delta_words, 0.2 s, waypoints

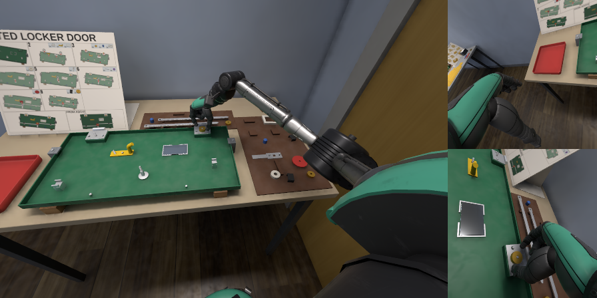R -62 423 550, 1 100 0, -88 1 47, 21, tips 15 22 125, 15 72 126, 7 44 74, -10 40 66, -22 40 59. L -522 237 26, 0 100 1, 76 1 -65, 96, tips 15 12 123, 21 -106 124, 4 -106 125, -13 -107 122, -28 -104 102. Base. Head -30 40. Camera 497, 4 70 71, 100 -5 0

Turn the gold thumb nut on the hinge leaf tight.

R down 8 tipaway 0 open 1t500499500i500499500m500500500r500500499l500500500 L right 0 B500500500 E504497
